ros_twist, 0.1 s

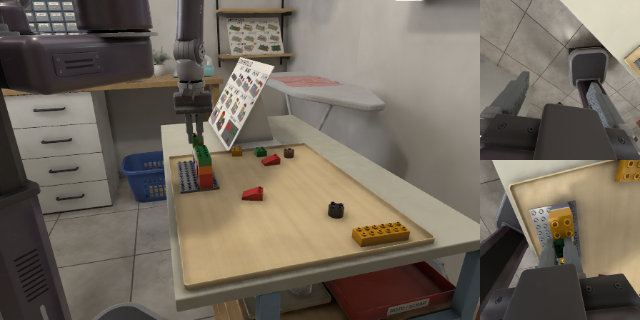R 311 -130 96, 0 0 -100, 70 -71 0, 15. L 411 263 311, -1 0 -100, -27 -96 0, 94. Base. Camera -341 -677 362, 79 49 -37, 52 -85 -2

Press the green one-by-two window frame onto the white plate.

right_twist: {linear: {x: -0.007, y: 0.013, z: -0.003}, angular: {x: 0.00, y: 0.00, z: 0.00}}
right_gripper: {position: 0.006}
left_twist: {linear: {x: 0.000, y: 0.000, z: 0.000}, angular: {x: 0.00, y: 0.00, z: 0.00}}
left_gripper: {position: 0.094}
cmd_vel: {linear: {x: 0.000, y: 0.000}, angular: {z: 0.00}}
